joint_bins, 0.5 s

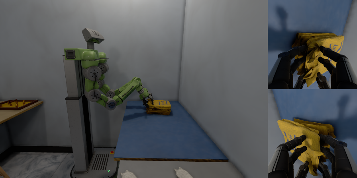R joints -33 -3 43 83 129 111 -5, 561 39 95, 56 6 -82, -83 6 -56, 32, tips 18 -24 146, 18 24 147, -18 24 147, -18 -24 146. L joints -2 -16 50 91 151 110 -37, 568 150 94, 55 -14 -82, 83 -6 56, 32, tips 19 24 146, 18 -24 147, -18 -25 147, -18 25 147. Torso joints 635. Base. Camera 378 -1220 563, 2 97 -24, 100 -2 -1

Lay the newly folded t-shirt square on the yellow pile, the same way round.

126 123 133 129 126 142 124 66 128 128 128 128 128 128 128 128 128 128 128 128 129 120 133 130 121 141 121 65 128 128 128 128 128 128 128 128 128 128 128 128 128 128 128 128
